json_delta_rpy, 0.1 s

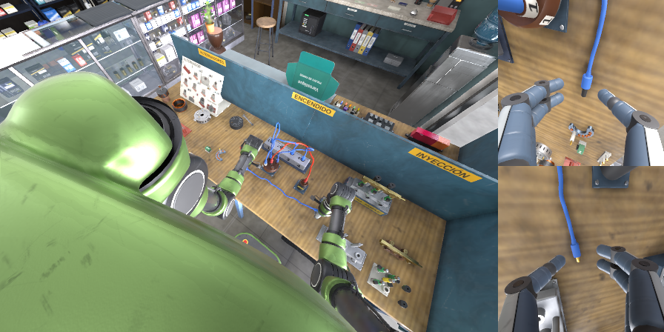R 505 -122 71, 27 4 -96, 96 4 27, 44, tips 0 -31 146, 12 30 147, -12 30 147. L 476 357 76, 25 19 -95, -96 -9 -27, 48, tips 0 33 146, 12 -32 147, -12 -32 147. Base. Camera 85 40 977, 38 29 -88, 61 -79 0

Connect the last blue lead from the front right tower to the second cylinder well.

{"right": {"position": {"x": 0.0, "y": 0.0, "z": -2.9}, "rotation": {"roll": -0.3, "pitch": 0.2, "yaw": 0.7}}, "left": {"position": {"x": 0.2, "y": 0.3, "z": -3.1}, "rotation": {"roll": 0.6, "pitch": 0.9, "yaw": -0.8}}}
